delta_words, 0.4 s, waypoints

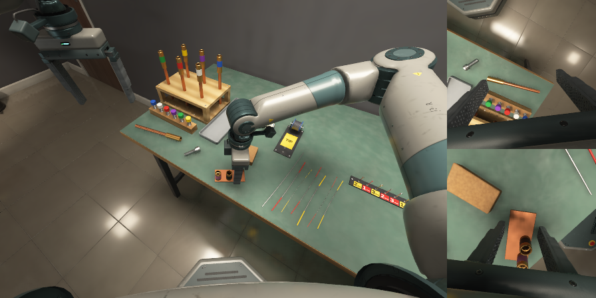R 47 553 334, 0 100 0, 1 0 -100, 62. L -333 308 431, 0 100 0, -100 0 -6, 128. Camera 581, 0 78 62, 100 0 0

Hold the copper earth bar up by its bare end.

R right 1 down 14 away 1 tipaway 0 L down 1 tipaway 0
